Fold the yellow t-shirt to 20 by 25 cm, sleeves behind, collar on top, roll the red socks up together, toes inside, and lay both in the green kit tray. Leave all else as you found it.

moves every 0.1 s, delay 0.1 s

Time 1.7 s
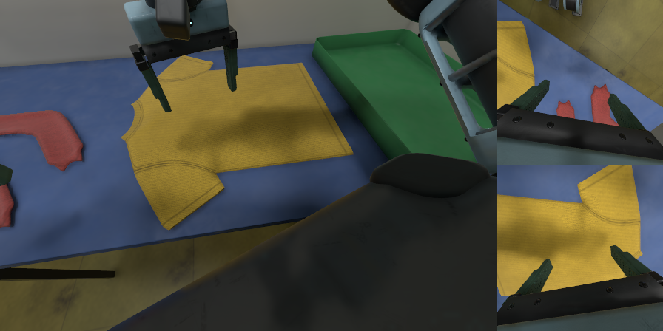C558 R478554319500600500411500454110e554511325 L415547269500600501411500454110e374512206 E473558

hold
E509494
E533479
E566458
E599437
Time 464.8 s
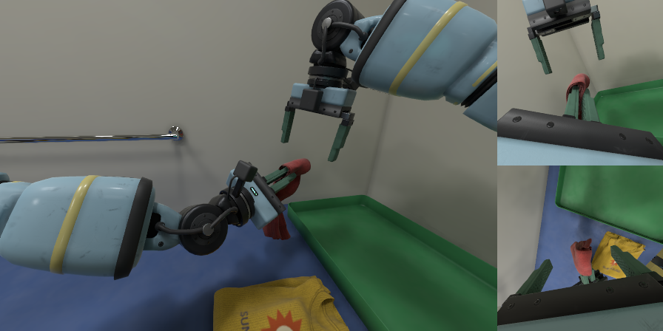C518 R531524350488599512567517428110e578506287 L522533343576483562557564448007e415520274 E492518

L500503500513499512500
L500502500513499511500e500498499
L500501500514499511500e500500500
L500502500514498512500e501499500
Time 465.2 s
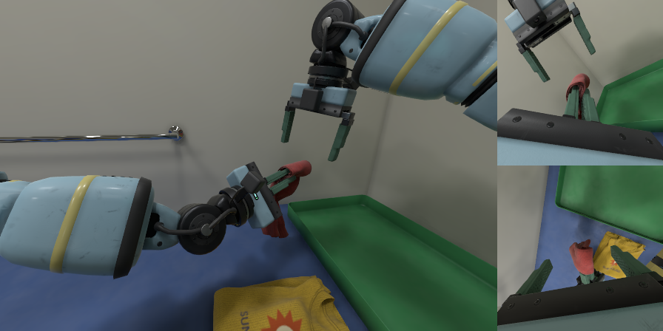C518 R531524350488599512567517428110e577506287 L522534343578484561546581464007e415519274 E492518

L500503500514498512500e501499500
L501502499513499512500e499501500
L500502500514499512500
L499502500514499511500e501499500
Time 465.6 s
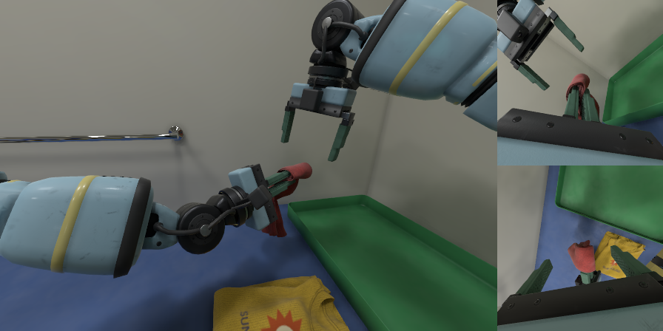C518 R531524350488599512567517428110e577506287 L522535343579485559531594483007e415519274 E492518

L500502500514499511500e500502501
L500502500515499512500e496505501
L500502500515499512500e498504501
L500502500514499511500
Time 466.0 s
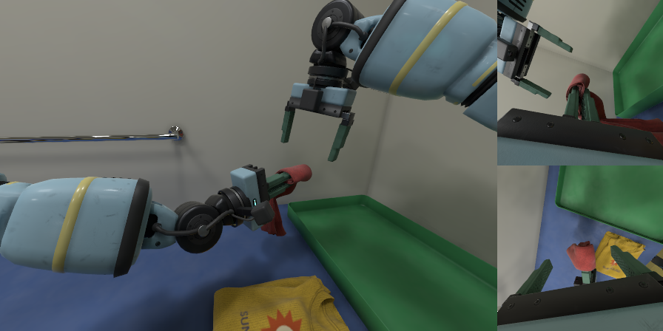C518 R531524350488599512567517428110e577506287 L522536343581486558514599504007e415520274 E492518

L500502500514499511500e500500500
L500501500515499511500e497502500
L500502500515499511500
L500502500515499511500e500500500
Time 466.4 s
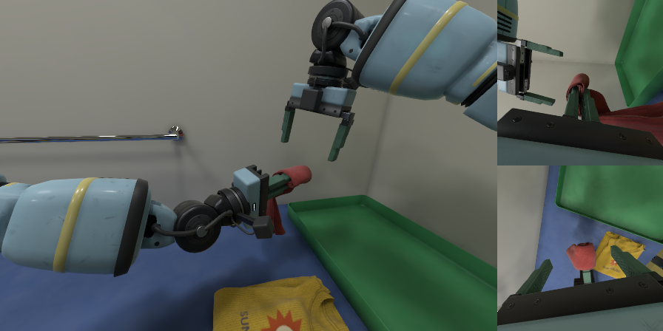C518 R531524350488599513567517428110e578506288 L522537343582487556497597525007e414521274 E492518

L501502500515500511500e497503500
L500503500514500511500
L500502500515499511500
L500502499515499510500
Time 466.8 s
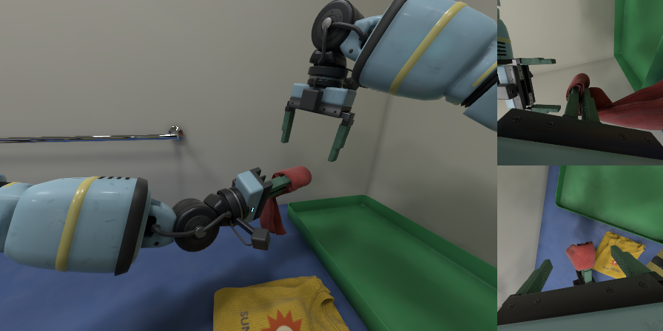C518 R531524350488599512567517428110e578506287 L522538343583489554482587545007e414521274 E492518

L500502500514500510500e500500500
L500502500514500510500e497505501
L499502501514499510500
L500502500514500510500
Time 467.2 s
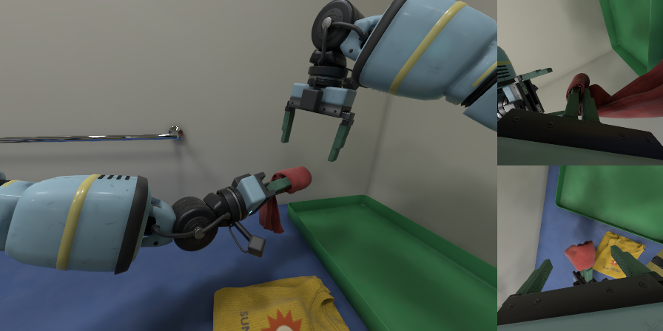C518 R531524350488599512567517428110e578506287 L522539343584490553470572563007e415520274 E492518

L501501500514500509500
L500502500514500509500
L499502500514500509500
L500501500514500509500
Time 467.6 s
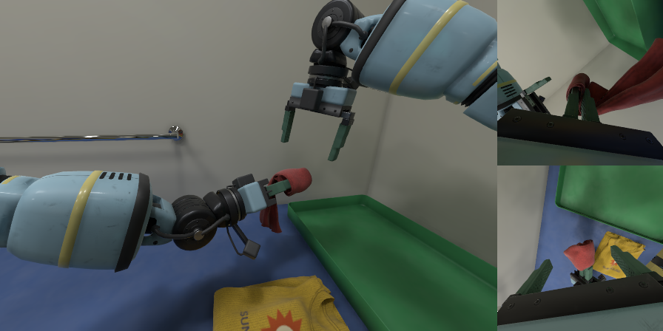C518 R531524350488599512567517428110e577506287 L522539343586491551461553575007e416518274 E492518

L500502500514500509500
L500502500513500508500
L500502500513500508500
L500501500513500508500
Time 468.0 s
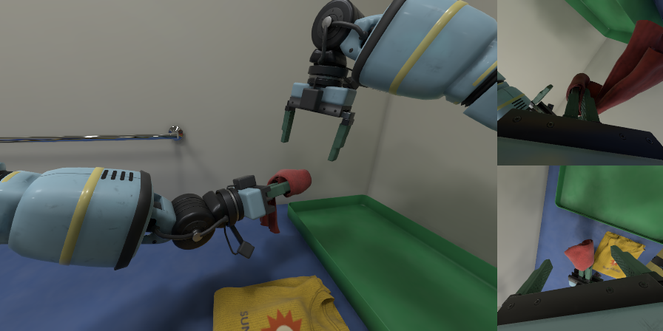C518 R531524350488599512567517428110e577506287 L522540343587492549455531584007e417516273 E492518

L500501500512500508500
L500502500511500507500
L500501500507500504500
hold
